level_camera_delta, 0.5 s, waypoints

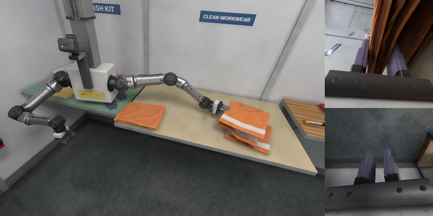R -667 881 811, 0 100 0, -11 0 -99, 18. L 507 646 937, 83 0 -56, 0 100 1, 34. Base. Camera 1555, 3 57 82, 100 -5 0

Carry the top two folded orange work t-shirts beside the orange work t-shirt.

R500500500 L496495503498500498466 B500500500
